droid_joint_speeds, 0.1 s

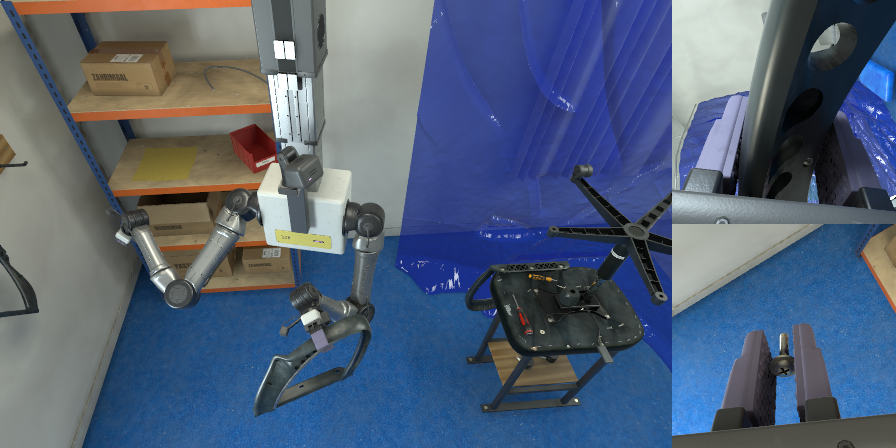R joints 61 17 82 124 128 87 -33, 149 -706 397, -7 -61 -79, -99 11 0, 15. L joints 21 1 -37 131 -59 -98 105, 470 156 425, 81 55 -19, -35 20 -92, 44. Torso joints 372. Base. Camera 1068 313 1585, -69 -13 -72, -18 98 -1

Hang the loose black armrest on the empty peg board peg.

[0.00, -0.02, 0.00, 0.01, -0.01, 0.00, 0.01, 0.87, 0.01, 0.01, 0.02, 0.00, 0.02, 0.01, 0.00, 0.63, 0.000, 0.093, -0.258, -0.66]
